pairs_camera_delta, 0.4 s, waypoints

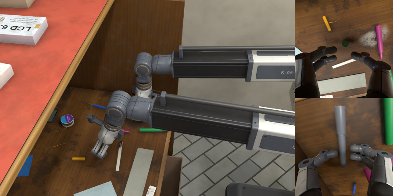R -13 61 1315, 0 72 69, -34 65 -68, 26, tips 0 -22 130, 12 21 131, -12 21 131. L -145 170 1128, -26 61 75, 44 -61 65, 31, tips 0 24 129, 12 -23 130, -12 -24 130. Camera 949, 0 -73 -69

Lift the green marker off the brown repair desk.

R: position x=+2 y=-12 z=-19 rotation rx=+0.0 ry=-0.7 rz=-0.7 grip=-1 thumb thumb_x=+0 thumb_y=+0 thumb_z=+0 index index_x=+0 index_y=+0 index_z=+0 middle middle_x=+0 middle_y=+0 middle_z=+0 | L: position x=+0 y=+0 z=+0 grip=+1 thumb thumb_x=+0 thumb_y=+0 thumb_z=-1 index index_x=+0 index_y=-1 index_z=+0 middle middle_x=+0 middle_y=+0 middle_z=+0
